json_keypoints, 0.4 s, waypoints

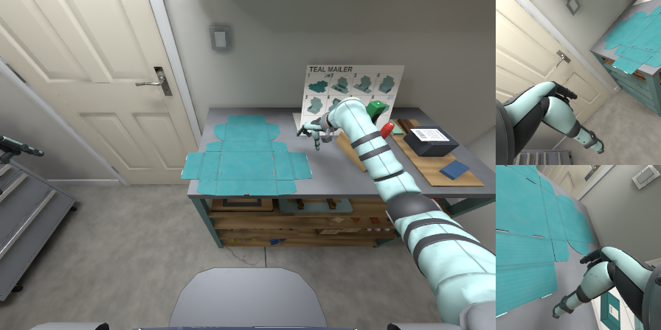R 605 -235 94, 5 -10 -99, 80 60 -2, 61, tips 13 -11 103, 13 89 104, 5 36 62. L 318 463 279, 0 0 -100, -100 0 0, 60, tips 13 11 103, 13 -88 104, 5 -37 63. Base. Head 0 46. Camera 117 1 544, 63 0 -78, 0 -100 0
{"right": {"points": [599.4, -223.9, 213.8, 572.8, -259.5, 95.3, 637.3, -211.2, 93.7], "thumb": [12.7, -10.6, 103.2], "index": [12.6, 88.9, 103.8], "middle": [5.2, 36.2, 62.1]}, "left": {"points": [317.8, 463.5, 399.1, 277.5, 463.2, 279.2, 357.7, 463.1, 279.1], "thumb": [12.7, 10.6, 103.2], "index": [13.0, -87.7, 104.3], "middle": [5.2, -36.7, 62.7]}, "base": [0.0, 0.0, 0.000], "head": [0.001, 0.803]}

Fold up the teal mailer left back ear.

{"right": {"points": [602.5, -231.4, 206.3, 554.1, -260.4, 93.0, 623.0, -219.9, 81.9], "thumb": [12.6, -10.3, 103.3], "index": [13.1, 89.0, 104.2], "middle": [5.2, 36.2, 62.0]}, "left": {"points": [317.9, 463.4, 399.2, 277.6, 463.2, 279.2, 357.8, 463.1, 279.1], "thumb": [12.7, 10.3, 103.3], "index": [13.2, -89.0, 104.2], "middle": [5.2, -36.1, 62.5]}, "base": [-0.1, 0.2, 0.000], "head": [0.003, 0.803]}
